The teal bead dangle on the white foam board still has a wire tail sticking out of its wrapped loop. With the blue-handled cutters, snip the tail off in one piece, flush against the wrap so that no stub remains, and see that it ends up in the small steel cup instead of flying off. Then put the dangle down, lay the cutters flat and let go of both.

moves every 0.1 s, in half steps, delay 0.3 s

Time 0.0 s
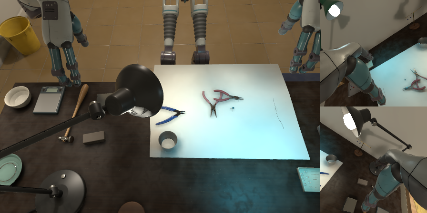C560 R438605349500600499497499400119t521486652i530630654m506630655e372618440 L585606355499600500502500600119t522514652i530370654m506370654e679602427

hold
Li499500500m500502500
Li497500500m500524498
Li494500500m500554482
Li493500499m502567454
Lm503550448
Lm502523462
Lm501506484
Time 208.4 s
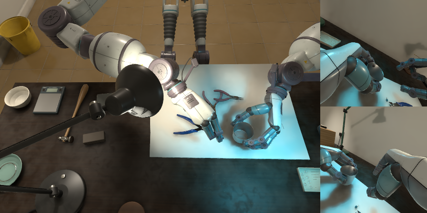C560 R535658316543585471531456416030t521524653i522593655m509554593e401626409 L563667317416545469465500594054t522480653i530406654m506405653e682624436

R476522501518524508500
R476522505520526509500
R477522508520528509500
R480520511518526510500
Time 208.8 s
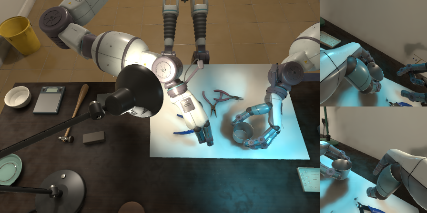C560 R529663316536591477516470406030t521524653i522593655m509554593e403626408 L563667317416545469465500594054t522480653i530406654m506405653e682624435

R481518514517524512500e518486484
R481516518518524514500e521484481
R484514522517524516500e527484477
R490512524515522520500
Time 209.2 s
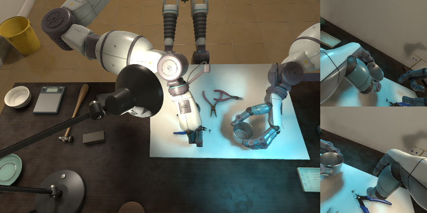C560 R524668318527595484498484401030t521524653i522593655m509554593e406626406 L563667317416545469465500594054t522480653i530406654m506405653e682624435

R496506524511518524500
R511498531510514528500
R523494534509510525500
R529492523506502516500
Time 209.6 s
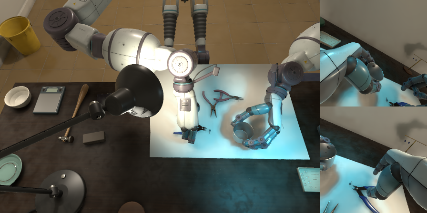C560 R520671323513599492482495402030t521524653i522593655m509554593e410623401 L563667317416545469465500594054t522480653i530406654m506405653e682624435

R528496512e527488483
R516496503
R506498501500498500500
hold
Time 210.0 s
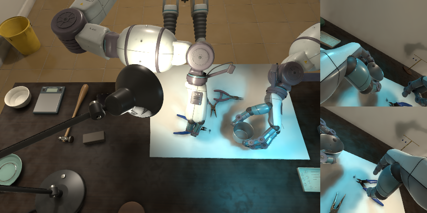C560 R524670329500600497478497403030t521524653i522593655m509554593e420620395 L563667317416545469465500594054t522480653i530406654m506405653e682624435

hold
hold
Rt500494501i500507501
Rt500482502i499520501
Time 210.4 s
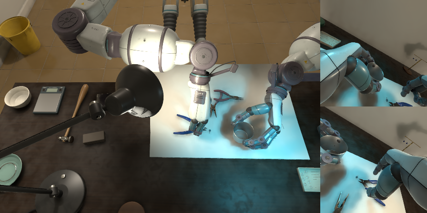C560 R526670329499600497479497402030t521524653i522593655m509554593e422619394 L563667317416545469465500594054t522480653i530406654m506405653e682624436

Rt500471501i500527500
Rt500470498i500525498
Rt501479497i501517498
Rt500489497i500510497
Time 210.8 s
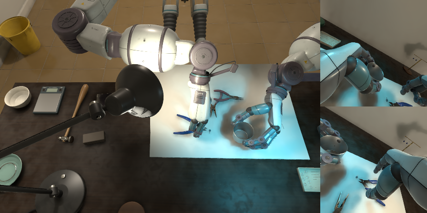C560 R526670329499600497479497402047t521513655i521606656m509554593e422619394 L563667317416545469465500594054t522480653i530406654m506405653e682624436

hold
hold
Rt500504501i500499500
Rt500502501i500503499
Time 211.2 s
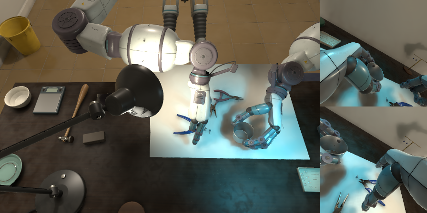C560 R526670329499600497479497402083t522487652i522626654m509554593e422619394 L563667317416545469465500594054t522480653i530406654m506405653e682624436

R498502499t500505502i500501500
R498504499t500504501i500502499
R498506499i500500499
R498506499t500505500i500496500
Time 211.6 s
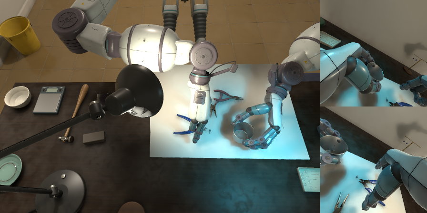C560 R526670329499600497479497402079t521488652i522622655m509554593e422619394 L563667317416545469465500594054t522480653i530406654m506405653e682624436

R497506501500498500500t500505500i500495500
R499504502t500508500i500494500
R500504500t500498500i500497500
R500506500t500501501i500494501m500500497
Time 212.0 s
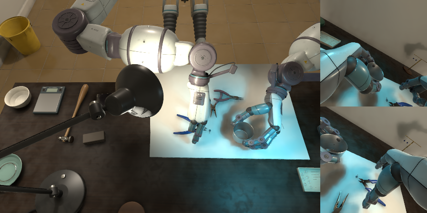C560 R525671329499600497479497402074t521493653i522621654m509554593e421619394 L563667317416545469465500594054t522480653i530406654m506405653e682624435

R498506499t500498499i500497500m499500500
R498506499t500504499i500495500
R498506499500498500500t500507499i500496499m500500502
R499506502t500509500i500494500
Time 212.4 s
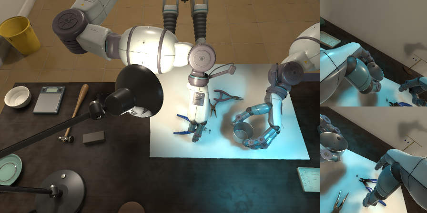C560 R525673329499600497479497402068t521496654i522614655m509554592e421620395 L563667317416545469465500594054t522480653i530406654m506405653e682624435

R497504501t500511500i500495500
R498506499t500510499i500494499
R498506499t500510493i500494495
R499506502t501510486i500493491
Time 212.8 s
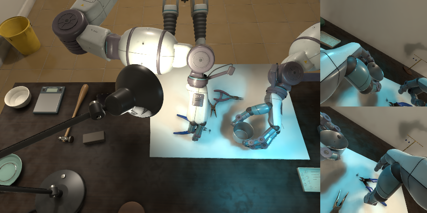C560 R525674329499600497480497402057t522504653i522608655m509554593e421621395 L563667317416545469465500594054t522480653i530406654m506405653e682624435

R499504502500498500500t502510482i501494490
R500504500t501505489i501496492
Rt501503493i502496492
R500502500i502496492
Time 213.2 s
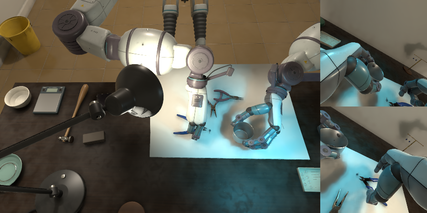C560 R524675329499600497480497402040t522517647i522600650m509554593e420621395 L563667317416545469465500594054t522480653i530406654m506405653e682624435

Rt501504497i500499501m500500499
Rt500501499i500500499m499500500
Rt500500502i500499499m500500499
Rt500501502i501496496m500500497
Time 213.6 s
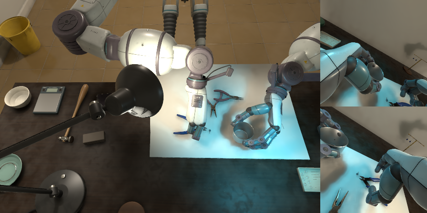C560 R524675329499600497481497402030t524523634i524593637m509554593e420622395 L563667317416545469465500594054t522480653i530406654m506405653e682624435

R500502500m500499496
R500506500t500499500i500501500m500500501
R500508500500502500500t500498498i500502499
R500510500t500498498
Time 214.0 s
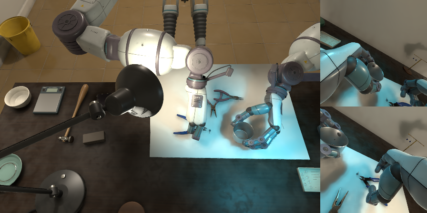C560 R524675329499600497481497402028t524525635i524591637m509554591e420622395 L563667317416545469465500594054t522480653i530406654m506405653e682624435

R500510500
R500508500
R500508500
R500510500e503498499
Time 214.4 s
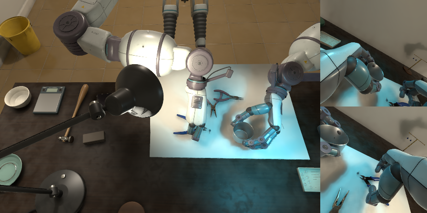C560 R524677329499600497480497402029t524524634i524592636m508554593e420623396 L563667317416545469465500594054t522480653i530406654m506405653e682624435

R500510500
R501508498
R498508499
R498508499
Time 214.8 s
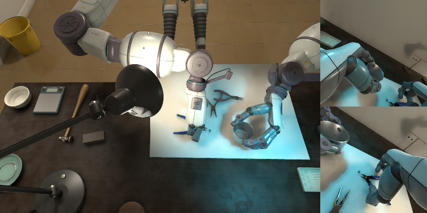C560 R524679329499600497480497402030t524523633i525593635m508554593e420623396 L563667317416545469465500594054t522480653i530406654m506405653e682624436

R500508500500502500500
R500510500
R500510500
R500510500
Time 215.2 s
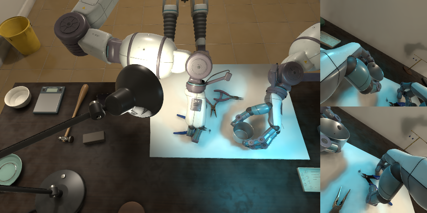C560 R524681329499600497480497402030t524523633i525593635m508554593e420624396 L563667317416545469465500594054t522480653i530406654m506405653e682624436

R500500500
hold
hold
hold
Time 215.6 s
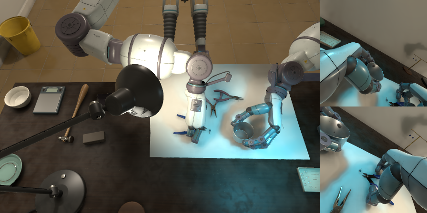C560 R524682329500600497479497402030t524523633i525593635m508554593e421625396 L563667317416545469465500594054t522480653i530406654m506405653e682624436

hold
hold
Rt500502500i500498500
R500502500m500500499
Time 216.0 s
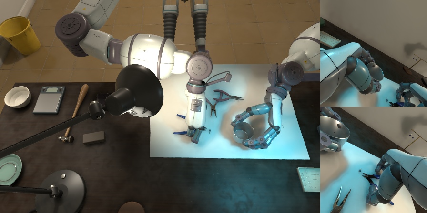C560 R524682329499600497479497402030t524523633i525593635m508554593e421625396 L563667317416545469465500594054t522480653i530406654m506405653e682624436

Rt500504500i500496499m500500496
Rt500505499i500495499
R500502500m500500496
R500502500t500499500i500502500m500500503
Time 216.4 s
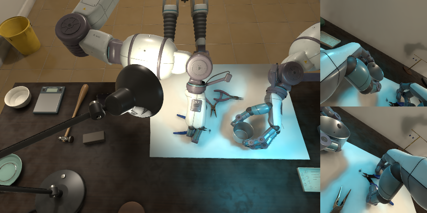C560 R524682329499600497479497402028t524525633i525591635m508554592e421625396 L563667317416545469465500594054t522480653i530406654m506405653e682624436

R500502500t500500501i500499501
Rt500499501i500500501
Rt500501500i500496500m500500499
R500504500t501503499i501495499m500500496
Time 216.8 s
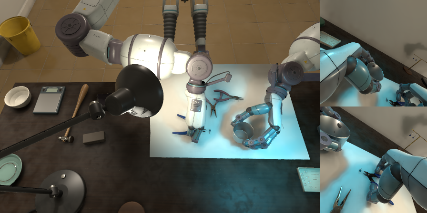C560 R524682329499600497479497402022t524529632i525587634m508554589e421625396 L563667317416545469465500594054t522480653i530406654m506405653e682624436

hold
Rt500504499m500500496
Ri500496499m500500496
Rm500500496
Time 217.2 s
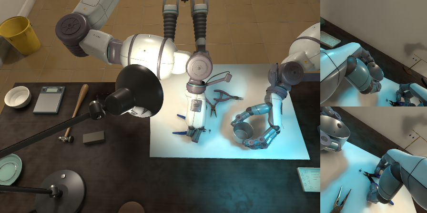C560 R524682329499600497479497402021t524529633i525586635m508554590e421625396 L563667317416545469465500594054t522480653i530406654m506405653e682624436

Rm500500496
hold
Rm500500496
hold
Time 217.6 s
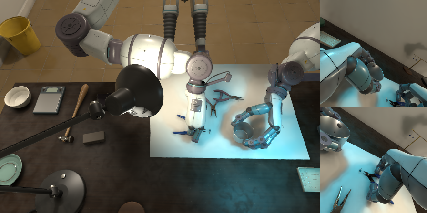C560 R524682329499600497479497402020t524530633i525586635m508554585e421625396 L563667317416545469465500594054t522480653i530406654m506405653e682624436

hold
Rm500501498
hold
hold
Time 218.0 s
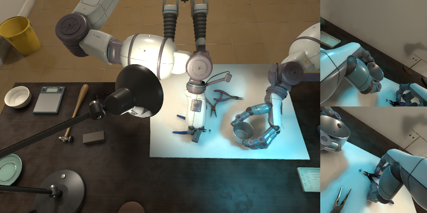C560 R524682329499600497479497402019t524531633i525586635m509554581e421625396 L563667317416545469465500594054t522480653i530406654m506405653e682624436

R500498500
R500492500
R500486500t500501500
R500482500t499500500i501497499m500500501
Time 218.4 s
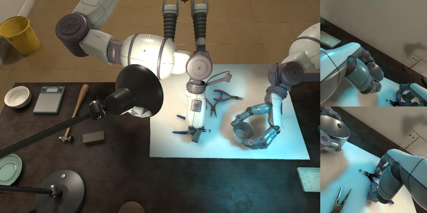C560 R524682329499600497479497402019t524531633i525586635m508555579e421625396 L563667317416545469465500594054t522480653i530406654m506405653e682624436

R499480502m500500503
R499482502500496500500m500499504
R498486504500484500500t500501499m500499504
R497490507500472500500e470486513
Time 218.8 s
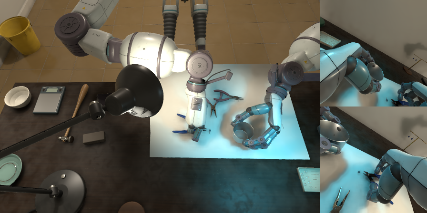C560 R524679329499600497479497402020t524530633i525586635m508555580e421624396 L563667317416545469465500594054t522480653i530406654m506405653e682624436

R495492511500468500500e464486517
R494494513500466500500e463486519
R496496514501464498500t500502499i500497499
R495496511501464498500i500496499m500500499
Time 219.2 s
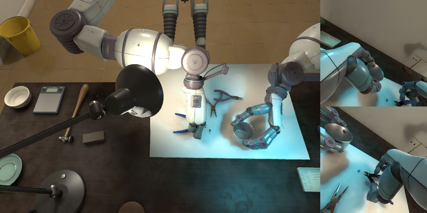C560 R524677330499600497494497400020t524530633i526586635m508554584e417622397 L563667317416545469465500594054t522480653i530406654m506405653e682624436

R495496511501466498500t500503499m500501498
R495494511501466498500i500495499m500501497
R495494511501464498500m500501497e470488520
R495494511501464498500m500500497e472486519
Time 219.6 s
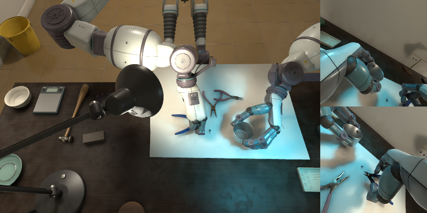C560 R523676333500600496520497402020t524530633i525586635m508554584e410620401 L563667317416545469465500594054t522480653i530406654m506405653e682624436

R495496511501466498500e475488518
R495496511501466498500e478486515
R495496511501466498500
R493496510501466498500
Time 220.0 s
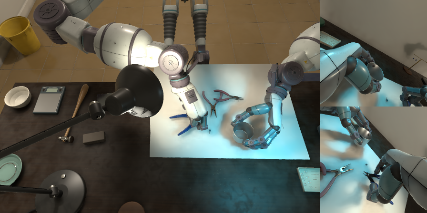C560 R522675336501600497546497411020t524530633i525585636m508555580e403618405 L563667317416545469465500594054t522480653i530406654m506405653e682624436

R495498511503464499500
R495500511503464499500
R497502512501466498500
R497502512501466498500
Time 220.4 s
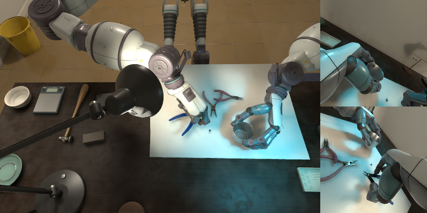C560 R521674338502600497567496426020t524530633i525585636m508555579e399615408 L563667317416545469465500594054t522480653i530406654m506405653e682624436

R499502513500466500500e497496501
R499504513502466501500e501496498
R499504513503466499500e503502497
R498502510503464499500
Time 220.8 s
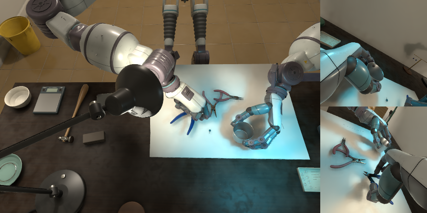C560 R521674341503600497584496446020t524530633i525585636m508555579e397615410 L563667317416545469465500594054t522480653i530406654m506405653e682624436

R498502510502464501500
R499502513500466500500
R499504513500466500500
R497504512502466501500
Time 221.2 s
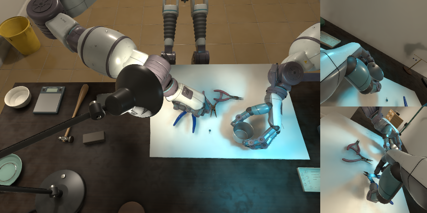C560 R520675344503600499596497471019t524530633i525585636m508555579e398615410 L563667317416545469465500594054t522480653i530406654m506405653e682624436

R498504510502468501500e515508489
R499508508502472501500e515506489
R500514504502478501500e515510491
R501518503502486501500e511512494
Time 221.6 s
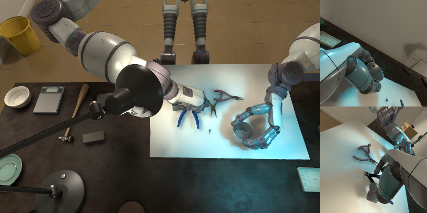C560 R520676346503600499600497496019t524530633i525585636m508555579e400619408 L563667317416545469465500594054t522480653i530406654m506405653e682624436

R500516500500492500500i501496498e506508496
R500512500500494500500t499501500i500498499m500500501
Rm500500503
Rm500500504
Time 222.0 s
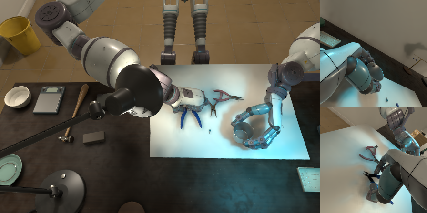C560 R520679347503600500599497511019t524530633i525585636m508555579e403621407 L563667317416545469465500594054t522480653i530406654m506405653e682624436

Rm500500504
hold
hold
R500502500
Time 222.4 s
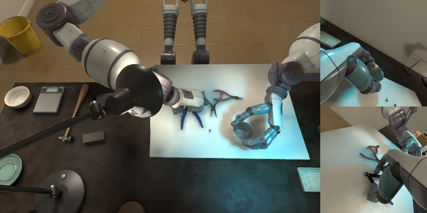C560 R520680347503600500599497513020t524530634i525586636m508555582e403622406 L563667317416545469465500594054t522480653i530406654m506405653e682624436

R500504500
R500508500
R500508500
R500508500
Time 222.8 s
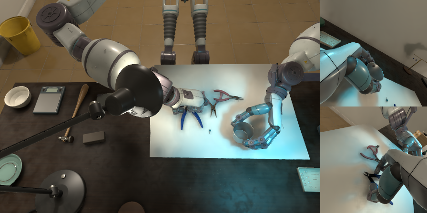C560 R520680347503600500599497513020t524530634i525586636m508555584e403622406 L563667317416545469465500594054t522480653i530406654m506405653e682624436

R500508500
R499510502
R500500500
hold
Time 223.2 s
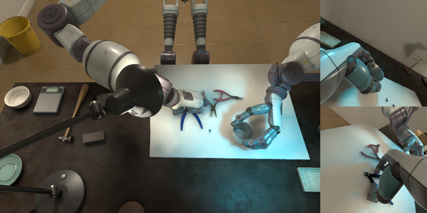C560 R520682347503600501599497513020t524530634i525586636m508555584e403623406 L563667317416545469465500594054t522480653i530406654m506405653e682624435

hold
hold
hold
hold
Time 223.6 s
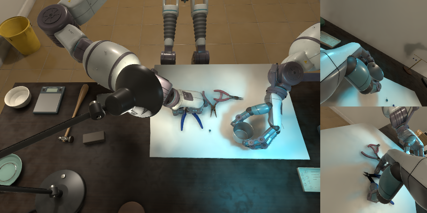C560 R520682347503600501599497513020t524530634i525586635m508555584e403623406 L563667317416545469465500594054t522480653i530406654m506405653e682624435

Rt501501499
Ri500499500
Rt500499500i500501500
hold
Ri500501500
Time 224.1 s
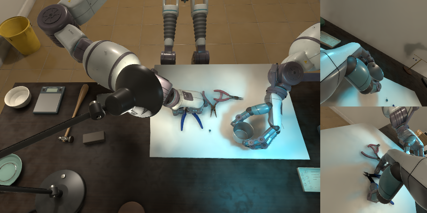C560 R520682347503600500599497513020t524530634i525586635m508555584e403623406 L563667317416545469465500594054t522480653i530406654m506405653e682624435

Rt500498500i500502500
Rt500497500i500503500
Rt499494501i499506500m500500501
Rt500494503i499506502m500499505
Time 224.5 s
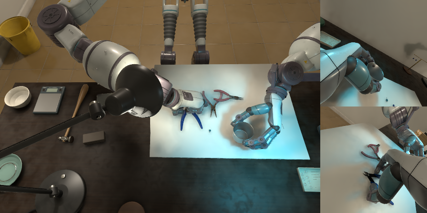C560 R520682347503600500599497513021t524529633i525587635m508555584e403623406 L563667317416545469465500594054t522480653i530406654m506405653e682624436

Rt499495503m500499506
Rm500500506
Rt499497502m500500504
Rt500497502
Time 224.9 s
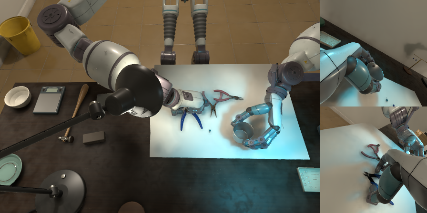C560 R520682347503600500599497513027t523525634i525591636m508555585e403623406 L563667317416545469465500594054t522480653i530406654m506405653e682624436

Rt499497502
Rt500496502m500500501
hold
R498502499
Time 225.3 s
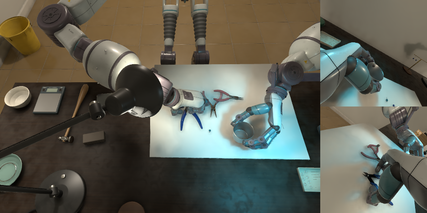C560 R520682347503600500599497513030t523523636i524594637m508554592e403623406 L563667317416545469465500594054t522480653i530406654m506405653e682624436

R497496501t501496501
R497490501
R500482500t501499500
R500476500t500502499 L489498500
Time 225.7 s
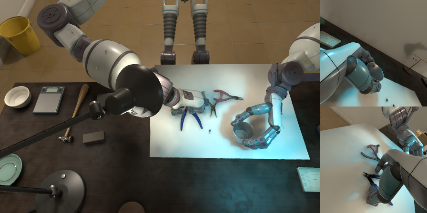C560 R520681347503600500599497513031t523522637i524594637m508554593e404622406 L563667317416545469465500594054t522480653i530406654m506405653e682624436

R500476500 L475498498499502502500
R495476502t500502499 L456496496499504502500
R489474506500502500500t500500501i500501502 L444494493499506502500
R478470515500506500500t499499502i499502503 L435494494498506504500e471512461
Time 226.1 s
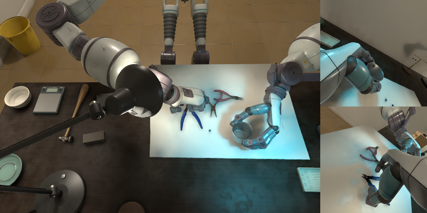C560 R520677348503600500599497513033t524521637i524594637m508554593e403621406 L562666317416545469466500594054t522480653i530406654m506405653e681625435

R465466526500512500500t500500501i500501501e459474530 L434494496498504504500
R455462533500516500500t499498504i499502504e447472543 L435494494498504504500
R452460536500516500500t500500501i500500501e445474548 L435492494498506504500
R449462537502516501500t498498505i498503506e446476551 L437496495501506503500
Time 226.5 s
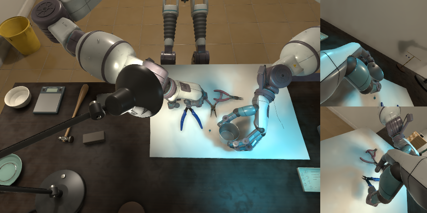C560 R516671350503600500599497510034t523521638i524595640m508554593e400619408 L549666316414543472470500595054t522480653i530406654m506405653e676627428

R447464536503516499500t500499501i499500500e446476555 L437494495499506502500
R444468535501516498500t499496506i499503505 L435496494498504504500
R441472531500514500500t500498503i500500501 L434498496498504504500
R438476528502514501500t499497506i499503506 L434502496498506504500
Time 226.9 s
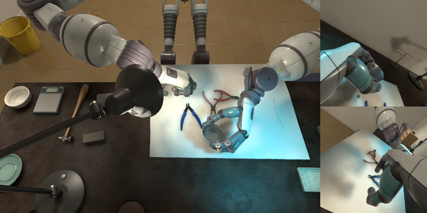C560 R506663358503600500600497497036t522520641i523598644m508554593e388613418 L535664315412541476474500596054t522480653i530406654m506405653e669630420

R434480526502516501500i500500501 L434502496498506504500e459520469
R433482525500516500500t499498504i499503505 L436504497498504504500e457516468
R431482523500516500500t500498503i500501501 L436502497499504502500e456518470
R433482524502516501500t500498503i500502505 L438504497499504502500e457520473
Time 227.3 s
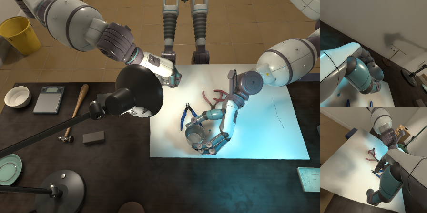C560 R492657364503600499599497485041t522516647i522600648m508554593e377609432 L520664314410538480478500598054t522480653i530406654m506405653e660635413

R433482524502516501500i500501501 L445508496500504504500e459520478
R431482523502516501500t500498502i500503504 L459514495
R433482524500514500500t499498502i500501501 L473518497
R443486521500512500500t502497502i500502502 L485520500
